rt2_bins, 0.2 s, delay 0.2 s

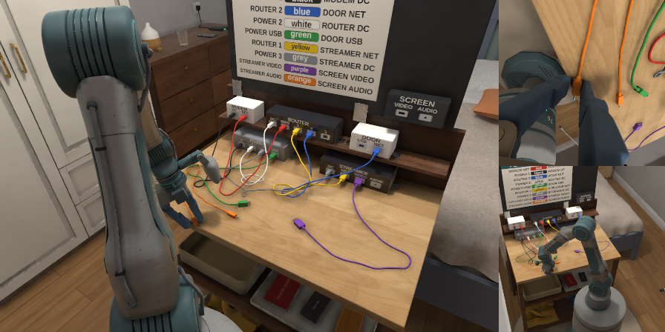R 376 168 15, 15 -26 -95, 69 -66 29, 21. Base. Camera -169 -275 645, 74 37 -56, 41 -91 -5

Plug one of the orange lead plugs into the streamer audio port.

0 131 130 128 128 128 128 193 128 128 128
